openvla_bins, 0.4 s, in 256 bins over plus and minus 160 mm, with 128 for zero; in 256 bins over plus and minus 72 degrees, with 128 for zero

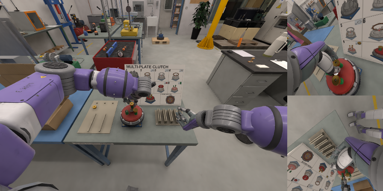R 185 91 500, -38 -38 85, -3 92 40, 14, tips 14 23 124, 24 50 125, 7 52 125, -10 43 56. L -74 49 595, 0 71 70, 78 44 -44, 28, tips 15 -25 124, 24 -68 125, 7 -68 125, -10 -40 66. Base. Head 14 45. Camera 1437, 0 -71 -70

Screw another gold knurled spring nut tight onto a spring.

128 128 128 128 128 128 36 128 128 128 128 128 128 128 128 128 128 128 128 128 128 128 128 128 128 51 128 125 128 128 132 128 128 131 128 128 128 128 128 128 128 128 128
